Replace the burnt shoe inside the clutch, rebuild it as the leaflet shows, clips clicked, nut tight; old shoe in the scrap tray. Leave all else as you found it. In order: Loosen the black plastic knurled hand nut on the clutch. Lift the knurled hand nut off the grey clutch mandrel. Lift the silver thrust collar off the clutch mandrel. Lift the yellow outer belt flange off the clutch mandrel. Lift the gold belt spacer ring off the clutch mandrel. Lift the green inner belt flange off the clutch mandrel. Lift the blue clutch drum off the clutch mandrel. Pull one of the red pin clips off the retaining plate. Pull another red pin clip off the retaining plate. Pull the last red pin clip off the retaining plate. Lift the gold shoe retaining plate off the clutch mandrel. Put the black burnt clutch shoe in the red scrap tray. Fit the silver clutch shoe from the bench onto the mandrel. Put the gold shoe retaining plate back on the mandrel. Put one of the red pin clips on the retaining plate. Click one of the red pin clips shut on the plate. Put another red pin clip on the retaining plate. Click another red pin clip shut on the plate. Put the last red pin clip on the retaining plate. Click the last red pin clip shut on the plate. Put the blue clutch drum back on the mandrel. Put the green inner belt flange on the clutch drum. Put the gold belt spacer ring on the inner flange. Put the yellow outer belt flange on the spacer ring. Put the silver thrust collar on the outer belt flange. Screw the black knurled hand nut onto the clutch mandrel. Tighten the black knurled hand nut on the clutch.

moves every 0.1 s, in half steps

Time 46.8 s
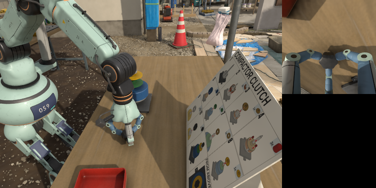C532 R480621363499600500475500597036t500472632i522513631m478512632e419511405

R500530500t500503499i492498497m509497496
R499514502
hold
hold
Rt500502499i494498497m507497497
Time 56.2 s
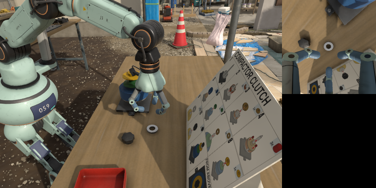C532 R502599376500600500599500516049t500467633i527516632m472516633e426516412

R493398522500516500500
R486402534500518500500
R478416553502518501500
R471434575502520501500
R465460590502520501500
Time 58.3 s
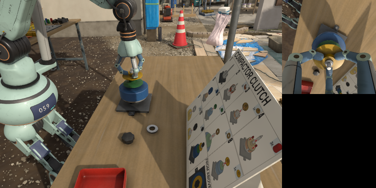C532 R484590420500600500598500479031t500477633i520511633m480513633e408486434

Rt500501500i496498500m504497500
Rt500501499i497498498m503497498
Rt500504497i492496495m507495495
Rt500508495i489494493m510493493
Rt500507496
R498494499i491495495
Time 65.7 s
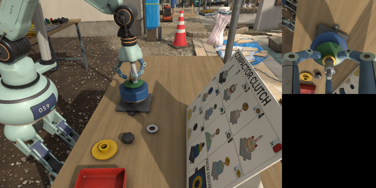C532 R484595420500600500596500472043t500470633i526515633m475514632e410488434

hold
Rt500507500i495497500m504498500
Rt500500499i499499499m501500499
Rt500502498i496498497m503498497
Rt500504497i493496495m507496496
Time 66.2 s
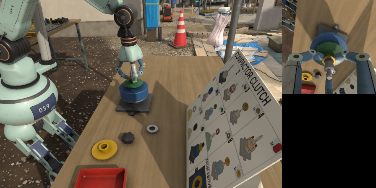C532 R484595420500600500596500472030t500477632i520511632m480511632e410488434

Rm507496496
R500498500
R500488500m506497497
R500474500
R500454500
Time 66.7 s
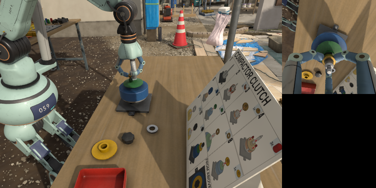C532 R484592420500600500596500472029t500477632i519511632m480511632e409487434

R502440501
R508432513500498500500
R518438527500496500500
R538458550500492500500
R557482570500488500500
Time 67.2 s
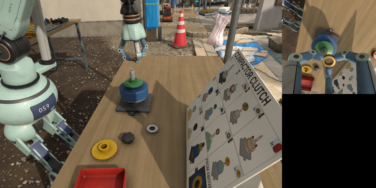C532 R490577428500600500597500477029t500477632i519511632m481511632e407485437

R564496580500486500500
R561502580500486500500
R560510579500486500500
R558522575501486498500
R552546566501486498500
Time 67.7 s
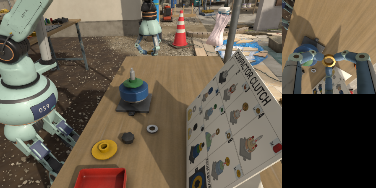C532 R507580449500600500599500490029t500477632i519511632m481511632e421496445

R542568553501486498500
R530584537500488500500
R520594523500490500500
R511596512501490498500
R505592506501492498500
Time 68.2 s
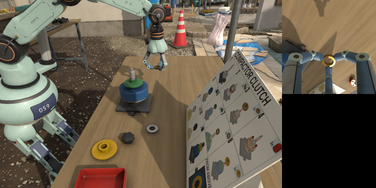C532 R513604457500600500600500500029t500477632i519511632m481511632e431510449

R501588503501494498500
R500584500501494498500
R500570500500494500500
R500558500500496500500
R500542500
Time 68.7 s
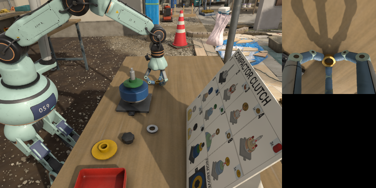C532 R513623457500600500600500505029t500477632i519511632m481511632e436519450

R498528499
R498514499
hold
hold
Rt500502499i497498499m503499499
Rt500500499i499500500m501500500
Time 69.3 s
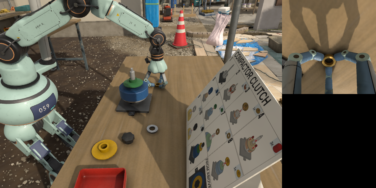C532 R513626457500600500600500505029t500477632i519511632m480511632e437521450

Rt500498500i502501500m498501500
Rt500496500i504502500m496502500
Rt500492500i507504500m493504500
Rt500491500i508505500m493504500
Rt500492502i507504501m495504501
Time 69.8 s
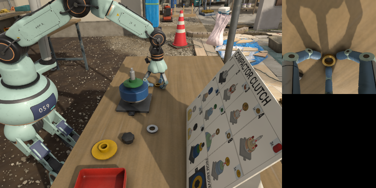C532 R513626457500600500600500505046t500468632i526515632m474515632e437521450

Rt500497501i505503501m497503501
R500494500t500500501m498502501
R500482500
R500462500t500502500i499500500m500499500
R500444500i498499500m501499500
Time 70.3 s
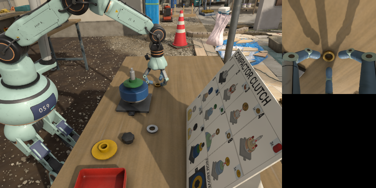C532 R513620457500600500600500505050t500468633i529517633m472516633e436518450

R500428500500502500500
R500412500500506500500
R498402499500508500500i499499500
R495398494500506500500
R487400487499508502500
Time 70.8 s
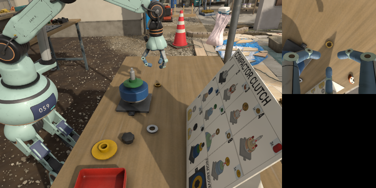C532 R512595456501600500600499500047t500468633i527516632m472516633e430507449

R481402475501510503500
R469414460502510501500
R458432445500510500500
R447454432499512502500
R439476422499512502500
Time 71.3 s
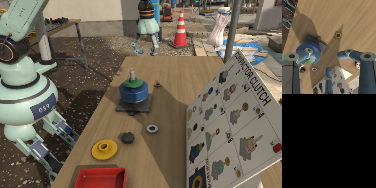C532 R501576442500600500599500489047t500468633i527516632m472516633e418494443

R438492417500512500500
R436500416500510500500
R437510421499510502500
R445526429499510502500
R463548451499506502500
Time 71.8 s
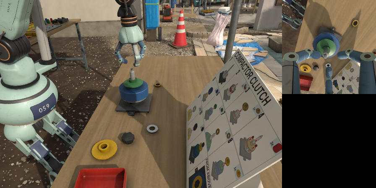C532 R485580421501600500598500480047t500468633i527516632m472516633e406484435

R484568477
R498574496
R502564501
R500548500
R500532500
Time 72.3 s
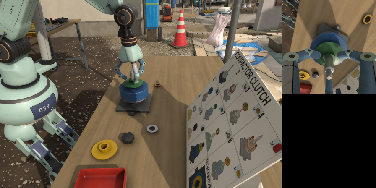C532 R484596420500600500598500480047t500468633i527516632m472516633e410488433

R500522500
hold
hold
hold
Rt500505500i495497500m505497500
Rt500511500i490494500m510494500
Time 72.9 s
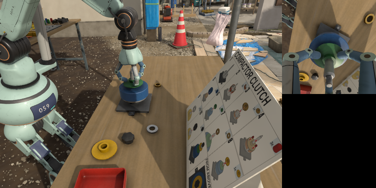C532 R484598420500600500598500480045t500470633i526515632m473515633e411489433

hold
Rt500505500i495498500m505497500
Rt500499499i499500499m501500499
Rt500502498i496497497m505497497
Rt500505497i492495495m509495495
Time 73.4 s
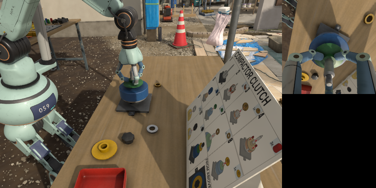C532 R484598420500600500598500480031t500476632i520511632m480511632e411489433

Rt500507496i489494494m511494494
R500498500m509495494
R500488500i491495495m509495495
R500472500
R500450500
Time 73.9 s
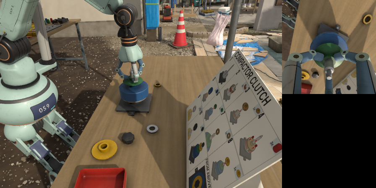C532 R484594420500600500598500480028t500477632i519510632m481510632e410488433

R500432500
R498420499500502500500
R492420490
R473438462500506500500
R453468434500512500500
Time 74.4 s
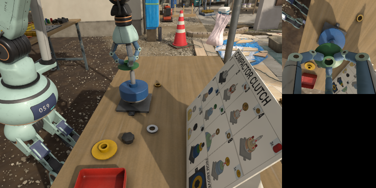C532 R480576414500600500597500476028t500477632i519510632m481510632e402482434

R444486419500514500500
R440496414500514500500
R441504416499516502500
R441512416499516502500
R448532424500516500500
